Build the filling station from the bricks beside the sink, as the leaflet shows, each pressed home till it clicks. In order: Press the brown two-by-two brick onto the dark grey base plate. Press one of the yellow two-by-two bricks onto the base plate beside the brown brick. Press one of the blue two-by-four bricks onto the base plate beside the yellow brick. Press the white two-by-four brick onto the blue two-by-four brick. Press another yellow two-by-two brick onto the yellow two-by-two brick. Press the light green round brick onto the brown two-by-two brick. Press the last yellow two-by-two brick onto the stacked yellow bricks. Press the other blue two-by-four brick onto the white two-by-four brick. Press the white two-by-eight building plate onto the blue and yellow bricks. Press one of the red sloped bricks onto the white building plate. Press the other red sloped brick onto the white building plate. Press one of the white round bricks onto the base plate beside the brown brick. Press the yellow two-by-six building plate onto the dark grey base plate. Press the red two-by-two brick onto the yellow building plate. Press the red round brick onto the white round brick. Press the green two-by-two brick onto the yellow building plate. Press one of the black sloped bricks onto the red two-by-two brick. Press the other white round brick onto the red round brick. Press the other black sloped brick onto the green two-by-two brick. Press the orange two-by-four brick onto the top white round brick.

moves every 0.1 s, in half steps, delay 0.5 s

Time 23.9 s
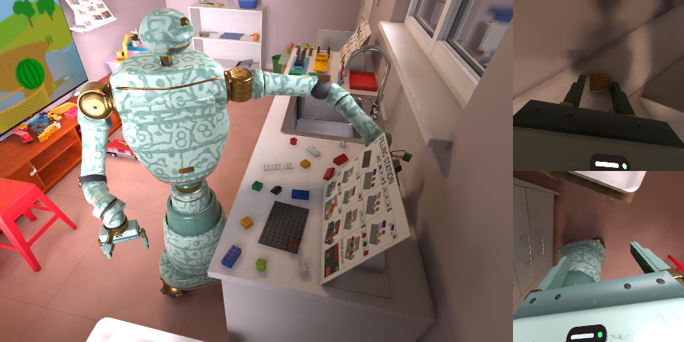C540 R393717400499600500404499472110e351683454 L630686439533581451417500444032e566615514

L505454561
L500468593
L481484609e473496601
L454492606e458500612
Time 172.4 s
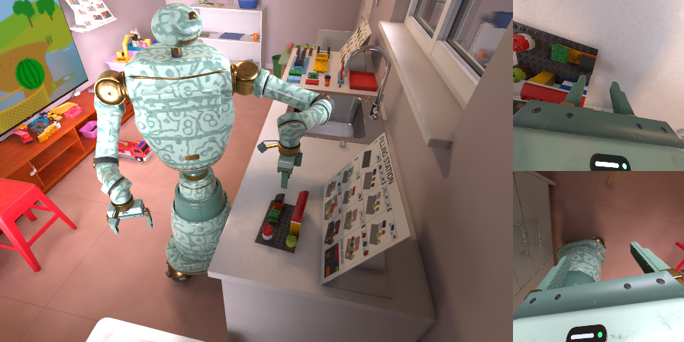C540 R390717425499600500402500479110e353684482 L531666438500600499522501597045e565627498

L578502595502458501500
L578502593500458500503
L578502593500458500500e461442588
L576502592502458501500e460458575
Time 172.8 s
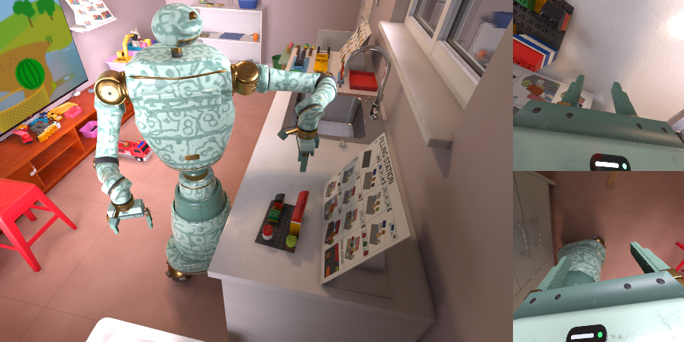C540 R390717425500600500402500479110e353684482 L548665458500600500496500600050e571616523

L576502592502458501500e461466564
L578502593500458500500e462472556
L578502593501460498500e466478546
L576504592501462498500e472486536
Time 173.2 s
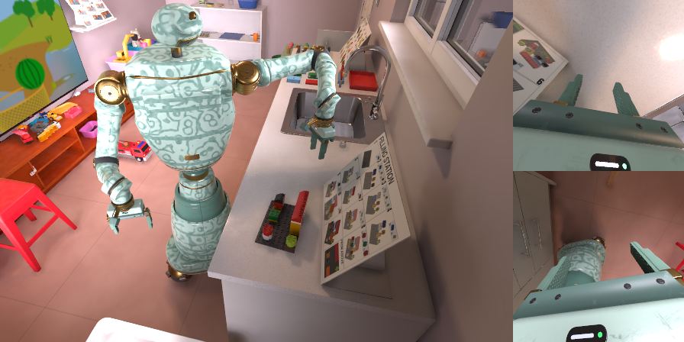C540 R390717425500600500402500479110e353684482 L565665479500600500464500593056e567599548

L574508589502466501500e478494528
L570512583502470501500e486502518
L561528573501476498500
L546542556501482498500
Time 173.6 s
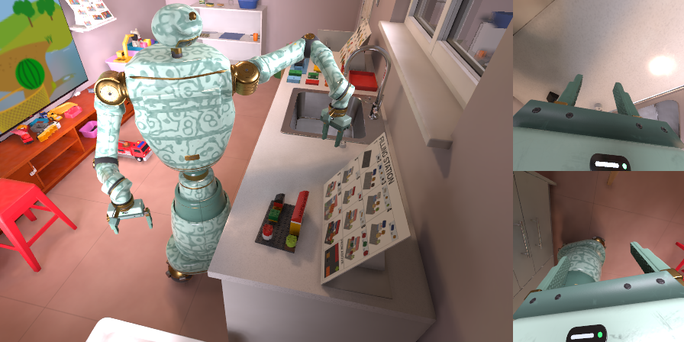C540 R390717425499600500402500479110e352684482 L582666499499600499436500577056e558591563

L527546533501488498500
L512542512501494498500
L504526502
hold
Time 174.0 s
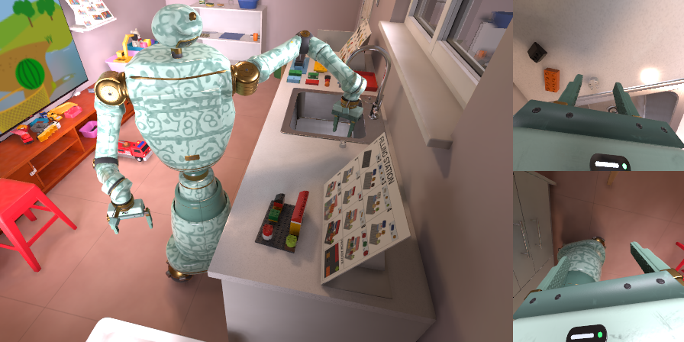C540 R390717425499600500402500479110e352684482 L598668518499600500419500559056e553590569

L498502499
L498500499
hold
hold
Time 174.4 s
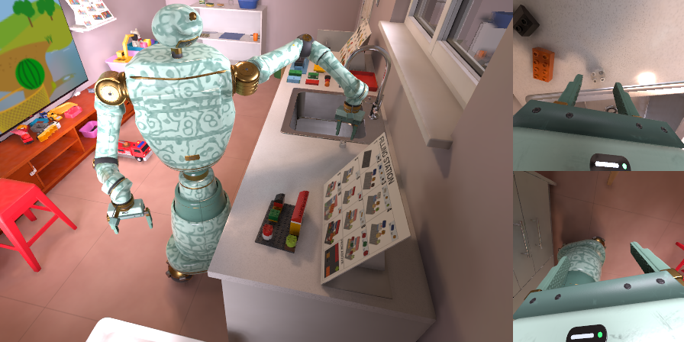C540 R390717425499600500402500479110e352684482 L604677525500600500415500553056e554593569

L500510500500478500493
L500520500500456500491
L500524500501448503500
L500522500499450502500
L500526500500468500500e507508494
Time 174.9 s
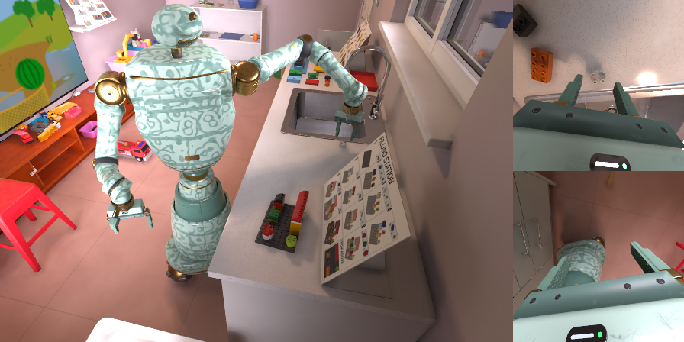C540 R390717425499600500402499479110e352684482 L604678524500600500415500553056e554594569

L499528502
L500520500500498500500
L500508500
L498502499
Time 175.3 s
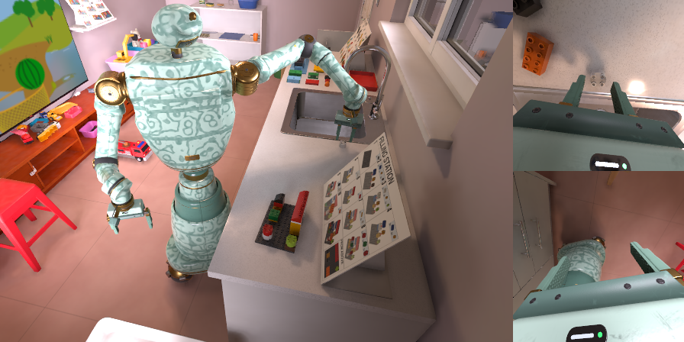C540 R390717425499600500402499479110e352684482 L604682524500600500404500528047e556593567

hold
hold
hold
L500498500500500500460
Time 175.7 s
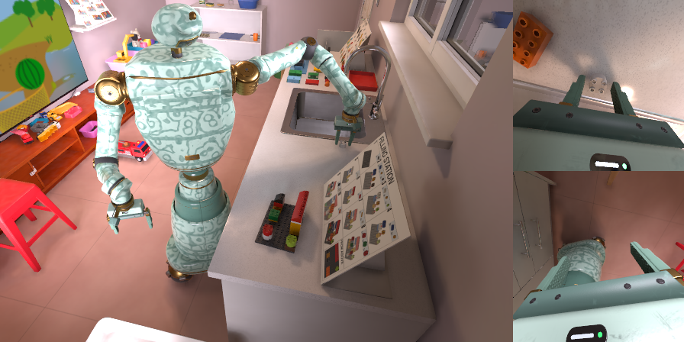C540 R390717425499600500402499479110e352684482 L604687524500600500401500514047e557595565

L500498500500500500460
L499500502500500500460
L499500502500500500490
L498486499500500500490
L493462495500500500490
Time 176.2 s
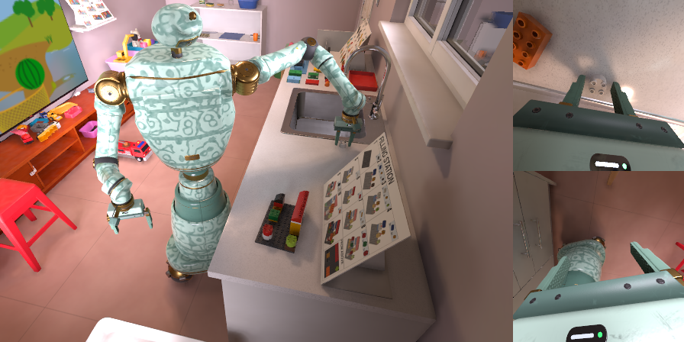C540 R390717425499600500402499479110e352684482 L604687524500600500401500514047e558595565

L475444481500504500500
L449438457500514500500
L428450440500522500500
L415468428500528500500e496486498
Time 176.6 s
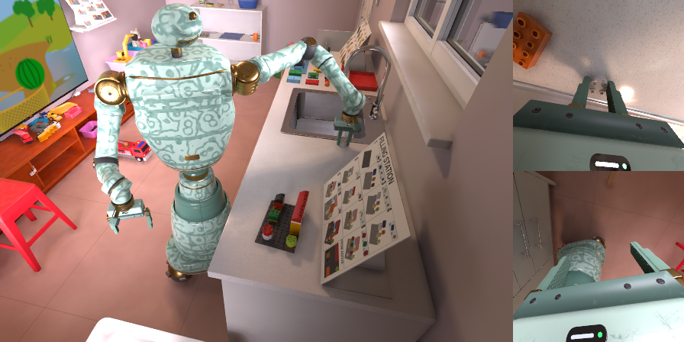C540 R390717425499600500402499479110e352684482 L604687524500600500401500514030e557595565

L410482424499532502500e506498490
L408488423499534502500e515502480
L405490422499536502500e522510472
L405490422499538502500
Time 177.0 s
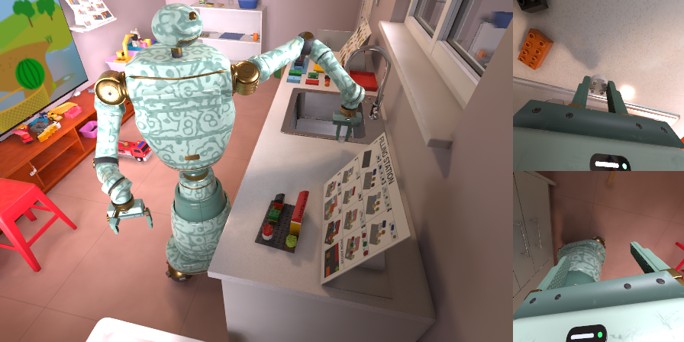C540 R390717425499600500402499479110e352684482 L598677520500600500402500519030e554590567

L407490422499540502500
L407490422500542500500
L407490420500542500500
L411490422499542502500
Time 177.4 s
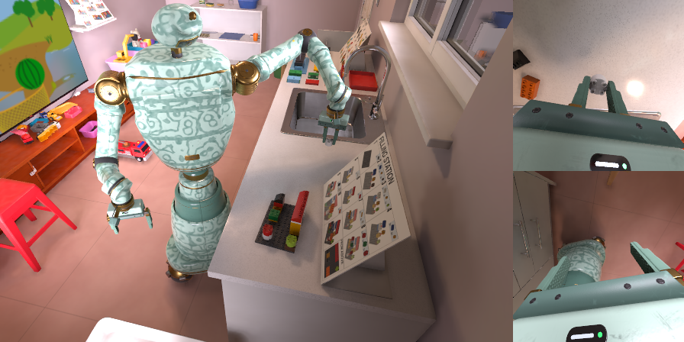C540 R390717425499600500402499479110e352684482 L579672504501600500409501541030e555588565

L413490418499544502500
L419492412500544500500
L431494404500542500500
L439494397500542500500e495600360
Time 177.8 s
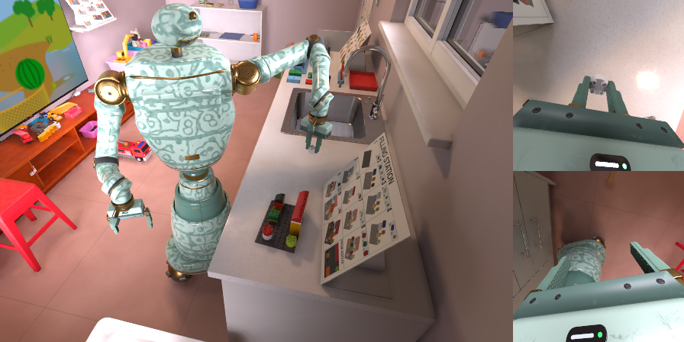C540 R390717425499600500402499479110e352684482 L558670487501600500425500566030e562592555

L447496392498542499500
L455496388498542499500
L462498387498540499500
L465498386498540499500
